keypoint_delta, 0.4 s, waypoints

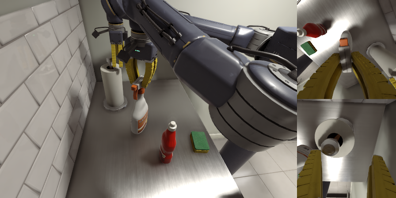R -132 323 667, 0 100 0, -6 0 100, 110. L -15 288 432, -1 100 -1, -93 -1 38, 21. Camera 1486, 3 65 76, 100 -5 0

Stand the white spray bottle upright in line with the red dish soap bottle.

R500500500 L567500553518500494486500507
